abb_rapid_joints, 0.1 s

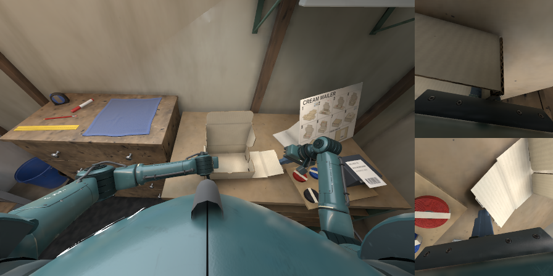R joints 9 17 17 92 33 -93 7, 457 -355 35, 29 26 -92, 29 90 34, 0. L joints 45 16 -85 93 12 -77 84, 463 10 24, 56 -1 -83, -3 100 -3, 9. Torso joints 479. Base. Head 0 49. Camera 107 0 605, 66 0 -75, 0 -100 0
T_ROB_R: MoveAbsJ [9.1,16.8,16.5,92.0,32.7,-92.8,7.0], vmax, fine, tool0;
T_ROB_R: g_MoveTo 0.0;
T_ROB_L: MoveAbsJ [44.7,16.4,-84.8,92.8,12.2,-77.4,84.5], vmax, fine, tool0;
T_ROB_L: g_MoveTo 9.0;
Set_torso [479.4];
Set_base [0.0,0.0,0.0];
Set_head [0.0,48.7];

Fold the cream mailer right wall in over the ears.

T_ROB_R: MoveAbsJ [11.1,15.6,20.1,92.7,39.9,-98.7,8.6], vmax, fine, tool0;
T_ROB_R: g_MoveTo 1.2;
T_ROB_L: MoveAbsJ [44.8,15.0,-85.2,91.5,12.0,-78.3,84.2], vmax, fine, tool0;
T_ROB_L: g_MoveTo 5.0;
Set_base [0.0,-0.1,0.0];
